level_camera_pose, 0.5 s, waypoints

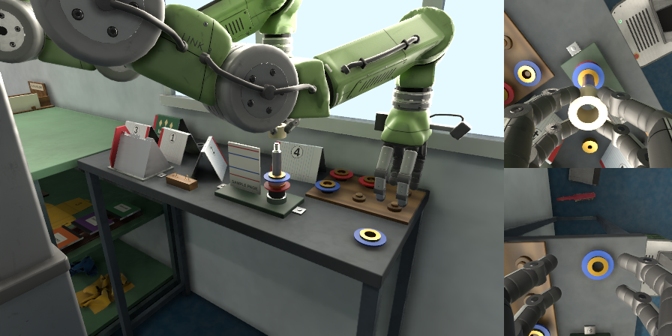R 259 278 556, 0 100 0, -60 0 -80, 59, tips 19 -37 147, 18 37 147, -18 37 147, -18 -37 147. L 50 198 713, 0 100 0, -95 0 -31, 15, tips 19 16 146, 18 -16 146, -18 -16 146, -18 16 146. Base. Camera 384, -1 38 92, 100 3 0
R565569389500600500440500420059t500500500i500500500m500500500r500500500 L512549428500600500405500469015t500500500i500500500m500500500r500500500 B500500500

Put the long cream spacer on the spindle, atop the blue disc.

Ri500501500m500501500r500499500 L512558428500600500405500469001t500494498i501507497m501507498r501492497
